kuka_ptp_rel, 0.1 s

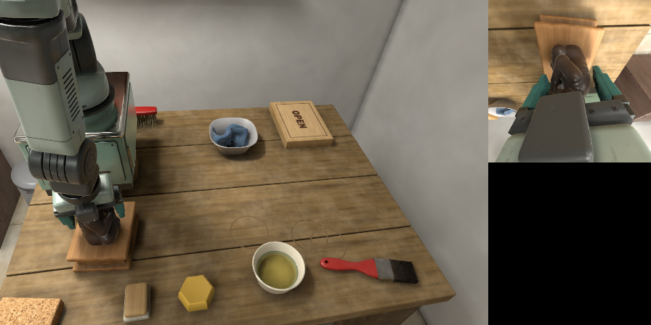R joints 73 36 -8 146 22 14 -22, 35 -242 115, -4 25 -97, -99 -17 -1, 86. Camera 211 -693 692, 19 69 -70, 98 -19 9

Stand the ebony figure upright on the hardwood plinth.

PTP_REL {A1 0.07, A2 0.12, A3 0.07, A4 -0.02, A5 0.04, A6 -0.11, A7 -0.04}
GRIP(93.9)
